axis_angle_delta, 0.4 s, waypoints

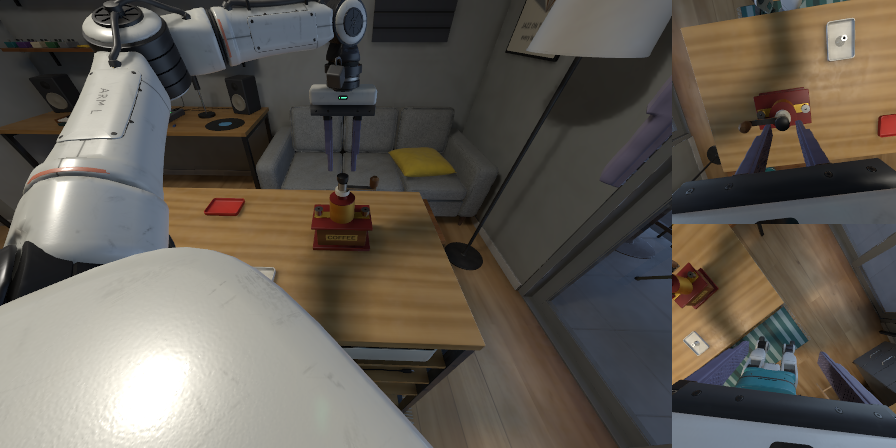R 370 -40 435, 0 0 -100, 0 -100 0, 128. L 480 420 249, 0 -1 -100, -72 70 0, 44. Base. Head 47 42. Camera 127 61 508, 51 54 -67, 73 -68 0

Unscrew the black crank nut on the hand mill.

right position: 0.0 0.0 0.0
left position: 0.1 -0.4 -2.8; rotation: 0.91 0.04 0.41 0.6
base: 0.0 0.0 0.0
